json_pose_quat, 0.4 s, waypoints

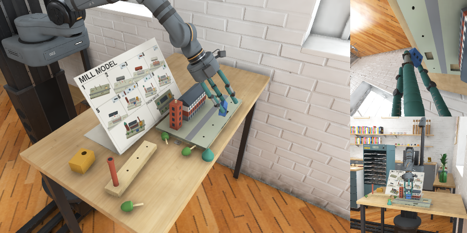R 815 200 116, 56 17 -81, -78 -24 -58, 51. Base. Camera 1066 -548 650, -43 67 -61, 84 54 0
{"arm": {"position": [0.815, 0.200, 0.116], "rotation": [0.244, -0.767, 0.565, -0.182], "gripper": 0.051}, "base": [0.000, 0.000, 0.000]}

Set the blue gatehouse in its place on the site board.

{"arm": {"position": [0.803, 0.252, 0.096], "rotation": [0.216, -0.691, 0.656, -0.214], "gripper": 0.042}}
